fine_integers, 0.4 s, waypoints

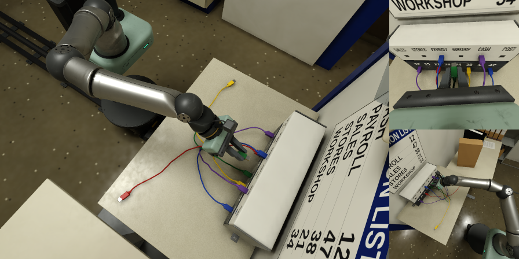R 788 -191 942, 79 9 -60, 11 -99 0, 15. Base. Camera 758 -433 1569, -19 34 -92, 83 55 3
78759,-19112,94181,-27605,-1545,-13793,1494,0,0,0

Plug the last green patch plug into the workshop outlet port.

81432,-20706,92074,-27963,-311,-14051,0,-13,0,0
